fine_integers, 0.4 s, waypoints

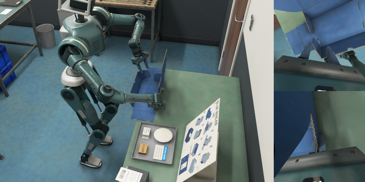R 542 -160 818, -4 57 -82, 100 3 -2, 2. L 402 102 915, 34 0 -94, -54 -82 -20, 48. Base. Camera 710 -1486 2080, -17 74 -65, 98 22 -1
54202,-15996,81792,-18431,-18920,-5511,237,40152,10244,91492,-28506,9080,-5060,4810,0,0,0

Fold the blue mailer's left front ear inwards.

54064,-15968,80787,-18475,-19010,-5422,0,42811,11504,89700,-30395,2431,-6176,4810,0,0,0
